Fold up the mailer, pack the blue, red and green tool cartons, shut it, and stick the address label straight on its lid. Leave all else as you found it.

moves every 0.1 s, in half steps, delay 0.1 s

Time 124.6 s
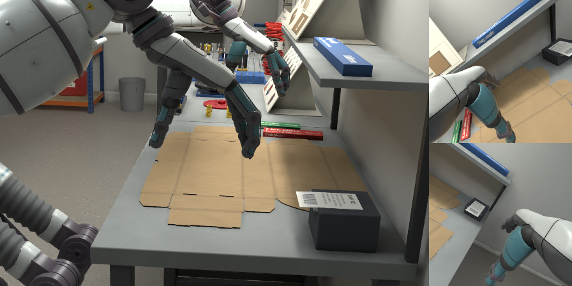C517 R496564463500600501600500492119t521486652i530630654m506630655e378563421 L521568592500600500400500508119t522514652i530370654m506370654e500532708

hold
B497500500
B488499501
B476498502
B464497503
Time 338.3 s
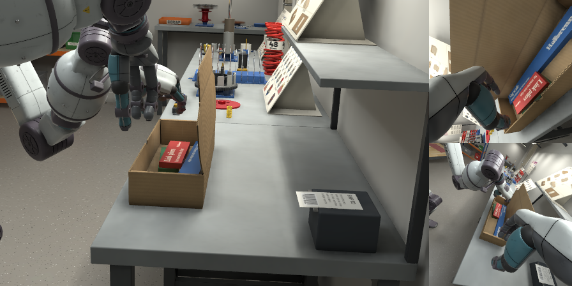C517 R464564502500600500521500598056t521520653i530596655m506596654e364529424 L467584598508577564400507504041t522485653i521400655m509446592e384615632

hold
hold
Lt499503501i501495501m500500506
Lt499512501i503486501m499496525
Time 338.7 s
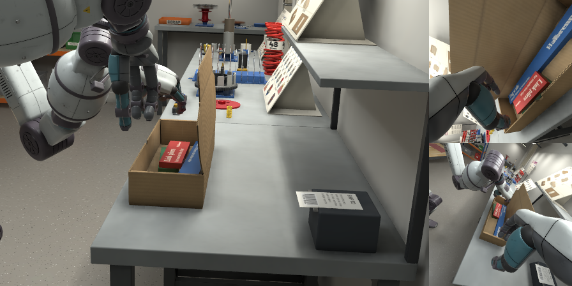C517 R464564502500600500521500598056t521520653i530596655m506596654e364529424 L467584598507577564400506504041t522485653i521400655m509446593e384615633

Lt500521500i506479500m497471550
Lt500524498i507481499m497442551
Li505488499m499432532
Lt500508498i503492498
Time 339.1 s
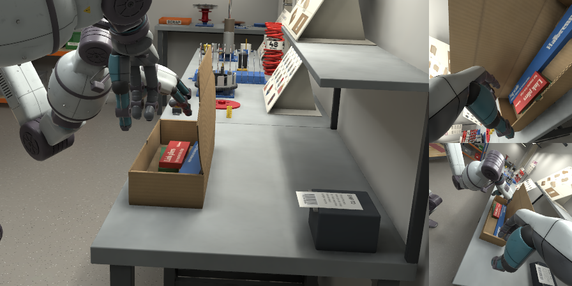C517 R464564502500600500521500598056t521520653i530596655m506596654e364529424 L467584598507577564400506504099t521509653i528376655m505404651e384615633

Li501496499m500478501
hold
hold
hold
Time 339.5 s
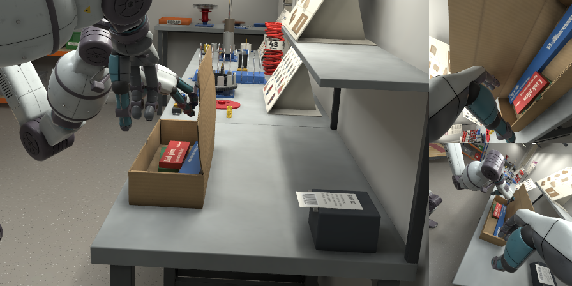C517 R464564502500600500521500598056t521520653i530596655m506596654e364529424 L467584598507577564400506504119t521514652i530371654m506370655e384615633

B499500500
B491499501
B480497501
B472496502
B475497501
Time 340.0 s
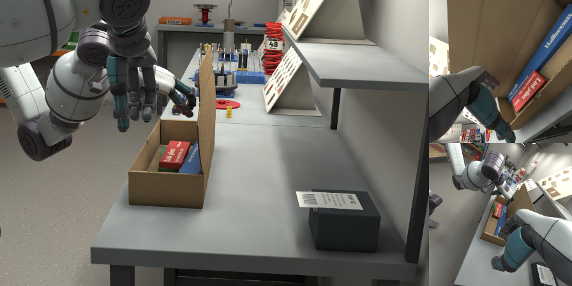C517 R461565502500600500521500598056t521520653i530596655m506596654e361529423 L465585598507577564400506503119t521514652i530370654m505370655e380615632

hold
hold
hold
hold
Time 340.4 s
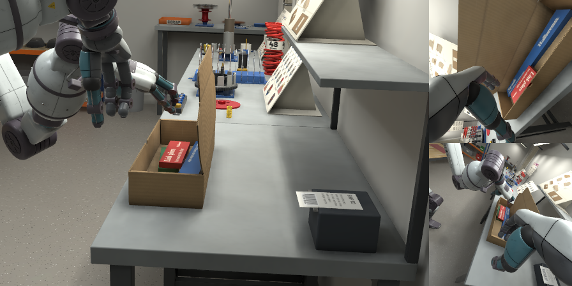C517 R452563501501600500521500598056t522520653i530596655m506596654e354529423 L456583598508577564400507504119t521514652i530370654m505370655e373615632

hold
hold
hold
hold
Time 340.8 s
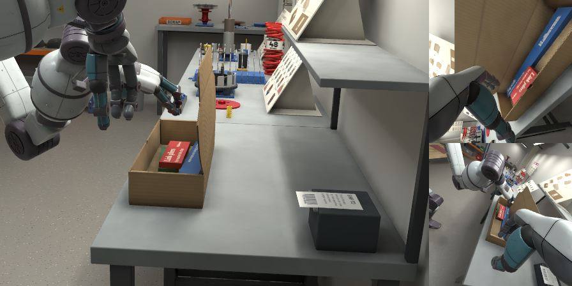C517 R454564501500600500521500598056t522520653i530596655m506596654e355529423 L457584598507577564400507503119t521514652i530370654m505370655e374615632

hold
hold
R514484511500474500500t500501500i500498500m500499500 L507488523491526511500t500494501i500501500m500501499
R533472523500448500500t500504500i500495500m500496500 L517478548482552521500t500491502i500504501m500504500
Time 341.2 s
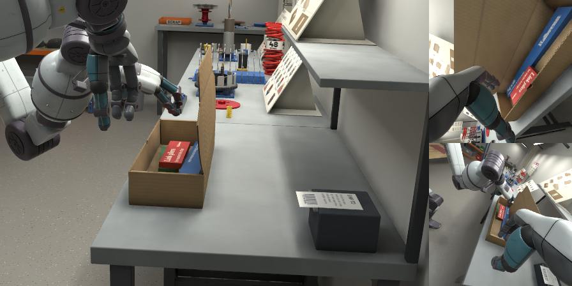C517 R454564501500600500521500598056t522520653i530596655m506596654e355529423 L457584598507577564400506503119t521514652i530370654m505370655e374615632

R548466533500434500500t500505500i500494500m500495500 L524472567474564526500t500489501i500507501m500507500
R550466534499430502500i500494500m500495500 L525472568473566528500t500489500i500509500m500509500
R546462532499430502500t500504500i500496500m500495500e624504574 L522468566473568528500t500489500i500510500m500510500
R543464530497432501500t500503500i500497500m500496500e616488574 L522468562473566528500t500490500i500509500m500511500e545476538
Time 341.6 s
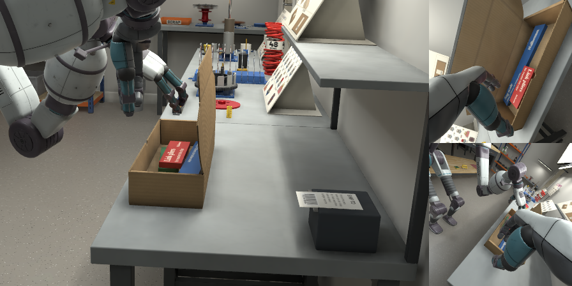C517 R462558507501600501479499598046t522524653i530589655m506591654e376535434 L462580609516587547410493543102t522501653i530379655m505377655e375615640

R539468527497440501500t500504500e595468563 L521472556475558524500t500490500i500510500m500511500e554466582
R536476525497448501500t500501500i500498499e578452549 L520478551480550520500t500489500i500510500m500511500e553458610
R534480521497452501500t500507499i500495499m500497500e566442542 L518478550480546520500t500489500i500511500m500511500e548454611
R536484521496446495500t500502500i500501500m500499500e564432545 L522474552478552524500t500490500i500510500m500511500e547446606
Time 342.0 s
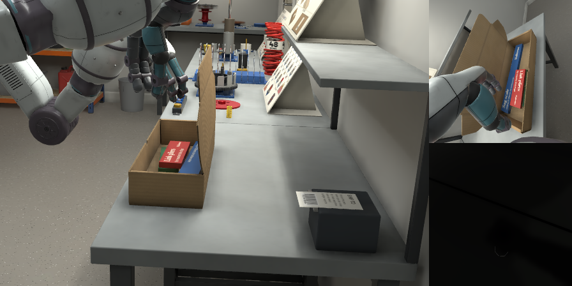C517 R470551512500600501439499580039t522527653i530586655m506587654e396530446 L466575619516595525438489578076t521488653i530392655m505391655e385608655

R544488521495440492500t500504500i500499500m500499500e561422549 L524470556477560525500t500492500i500511500m500511500e550434608
R550494522495434490500t499498500i500503500m500501500e558406551 L526466559477566525500t500492500i500511500m500510500e552420612
R553502522493434488500e550400551 L526462559479570522500t500492500i500511500m500510500e553408610
R552502519494436487500t500498500e543406551 L526456557488572516500t500500499i500502500m500501500e553390610
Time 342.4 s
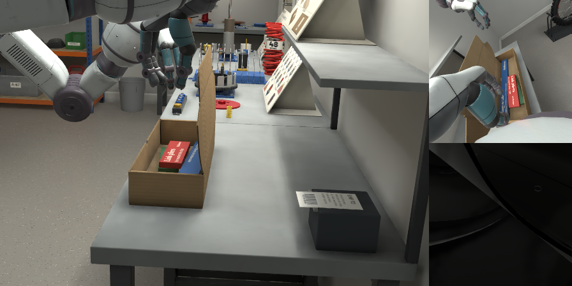C517 R479549516504600500412504547034t522531653i530585654m506586654e408514456 L470569629506600507477495597050t521477653i530406655m505405655e395595677

R544502516494440487500e534420548 L524454551495574508500t501493499i500505499m500503499e550376608
R528502508496462491500e520448532 L521452544498574503500t500499500i500502500m500503500e547364601
R512502503498484496500 L521452542497572501500t500498500e542354591
L520456536498564499500t500495500i500504500m500502500e535356575
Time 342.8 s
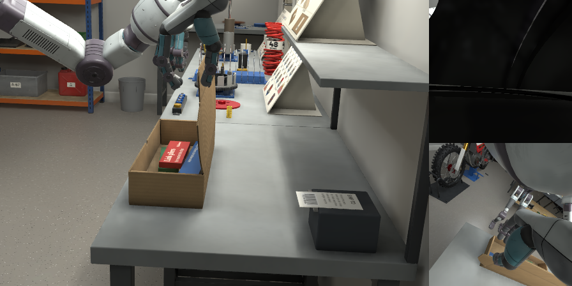C517 R488550520512599500401512510037t521529653i530587654m506587654e415498465 L475560639500600501530499595038t522471653i530413654m505411654e406570699

L518462531500556500500t500501500i500501500e530362557
L516468527500552500500t500501500i500499500e527364543
L520472520500550500500i500498500e525366528
L525478513499550497500e525370513
